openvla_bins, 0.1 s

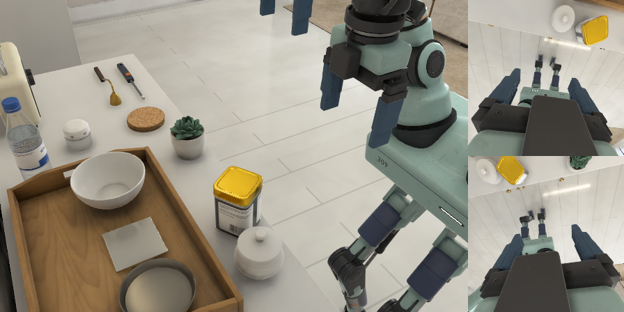R 87 -248 759, 0 78 63, -47 -55 68, 94. L 168 -54 598, 0 78 63, -47 -55 68, 94. Camera 655, 0 -78 -63

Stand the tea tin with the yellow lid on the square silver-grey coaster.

128 128 128 128 128 128 255 128 128 128 128 128 128 255
